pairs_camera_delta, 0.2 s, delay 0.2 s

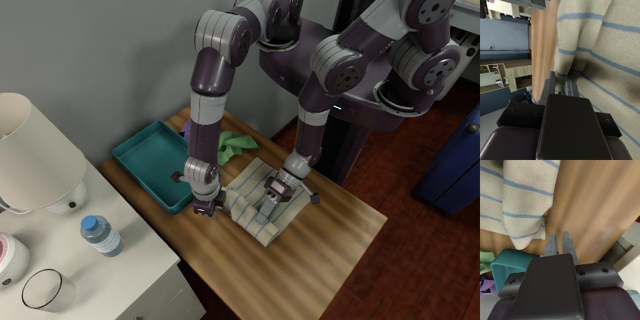R -82 149 830, 2 59 81, -25 79 -57, 14. L 65 166 817, -52 84 16, 44 10 89, 20. Base. Camera 790, -2 -60 -80

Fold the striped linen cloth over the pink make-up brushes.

R: position x=+1 y=-3 z=-5 rotation rx=-0.7 ry=-10.0 rz=-13.0 grip=+6 | L: position x=+0 y=+0 z=+0 grip=-2 | base forward=+0 left=+0 turn_left=+0.0
